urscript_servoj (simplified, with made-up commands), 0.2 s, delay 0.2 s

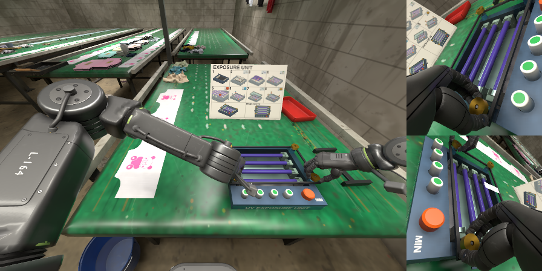R joints 94 100 -95 118 113 -60 -43, 379 -372 71, 0 0 -100, 58 81 0, 19, tips 14 22 104, 20 53 105, 5 54 105, -8 34 52, -17 33 47. L joints 105 11 -104 122 58 -66 87, 380 -103 72, 0 0 -100, -81 59 0, 20, tips 13 -22 104, 20 -55 105, 5 -55 105, -8 -34 53, -17 -33 48. Torso joints 598. Base. Head 0 42. Camera 136 -2 475, 74 0 -67, 0 -100 0
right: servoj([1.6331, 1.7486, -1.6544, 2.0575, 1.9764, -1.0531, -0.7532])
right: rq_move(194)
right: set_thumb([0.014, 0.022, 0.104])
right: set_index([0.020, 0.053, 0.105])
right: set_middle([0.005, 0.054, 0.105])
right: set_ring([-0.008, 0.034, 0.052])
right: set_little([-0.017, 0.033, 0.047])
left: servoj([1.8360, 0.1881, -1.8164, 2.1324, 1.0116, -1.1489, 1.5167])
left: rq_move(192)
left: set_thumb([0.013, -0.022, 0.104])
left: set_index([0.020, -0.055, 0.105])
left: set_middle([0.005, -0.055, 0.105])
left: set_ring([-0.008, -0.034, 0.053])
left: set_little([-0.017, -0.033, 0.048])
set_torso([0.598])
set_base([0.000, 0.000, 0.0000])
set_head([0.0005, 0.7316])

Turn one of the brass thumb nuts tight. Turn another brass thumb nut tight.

right: servoj([1.5960, 1.8210, -1.6218, 2.1798, 1.7490, -0.9332, -0.3405])
right: rq_move(244)
right: set_thumb([0.015, 0.048, 0.094])
right: set_index([0.018, 0.038, 0.099])
right: set_middle([0.005, 0.040, 0.098])
right: set_ring([-0.008, 0.034, 0.050])
right: set_little([-0.017, 0.033, 0.045])
left: servoj([1.8396, 0.2593, -1.8398, 2.1079, 1.0904, -0.9091, 1.1416])
left: rq_move(241)
left: set_thumb([0.014, -0.042, 0.097])
left: set_index([0.019, -0.046, 0.103])
left: set_middle([0.005, -0.044, 0.101])
left: set_ring([-0.008, -0.034, 0.051])
left: set_little([-0.017, -0.033, 0.045])
set_torso([0.599])
set_base([0.000, 0.000, 0.0001])
set_head([-0.0017, 0.7315])
